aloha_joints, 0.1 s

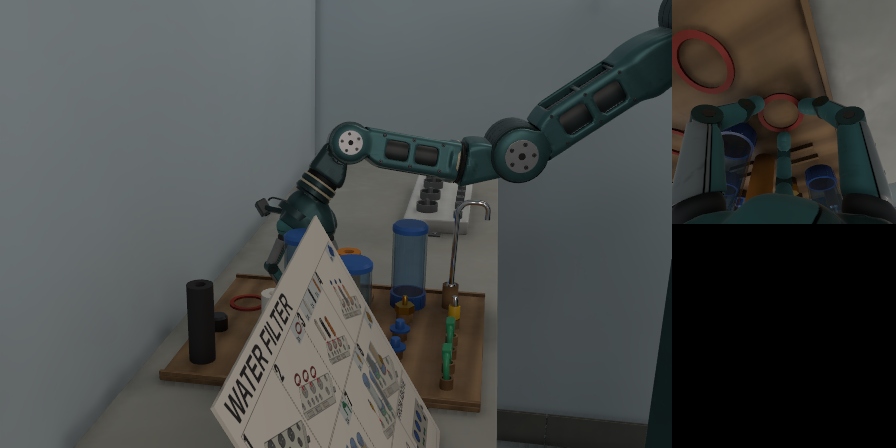R joints -76 47 53 16 -63 155, 196 589 24, 0 -1 -100, 15 -99 1, 49, tips 0 -35 152, 25 14 152, -30 17 152. Torso joints 639. Base. Camera -1048 910 554, 91 -27 -31, -28 -96 1
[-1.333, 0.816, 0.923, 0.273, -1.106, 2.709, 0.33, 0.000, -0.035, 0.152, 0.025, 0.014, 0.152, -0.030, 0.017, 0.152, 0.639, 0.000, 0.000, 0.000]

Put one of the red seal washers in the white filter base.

[-1.333, 0.818, 0.916, 0.274, -1.102, 2.708, 0.18, 0.000, -0.030, 0.151, 0.019, 0.012, 0.150, -0.023, 0.013, 0.150, 0.639, 0.000, 0.000, 0.000]
